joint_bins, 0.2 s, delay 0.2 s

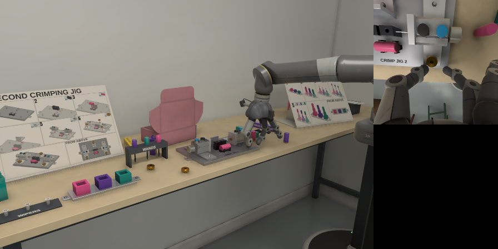R joints -22 69 -87 105 43 89 72, 507 -316 895, 0 -13 -99, -100 -1 0, 34, tips 0 -29 176, 30 123 158, 0 28 178, -30 125 157. Torso joints 691. Base. Camera 1395 465 1283, -55 -79 -27, -82 57 0

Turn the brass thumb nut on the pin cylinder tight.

135 134 129 107 126 137 137 56 128 128 128 128 128 128 128 128 128 128 128 128 127 128 128 128
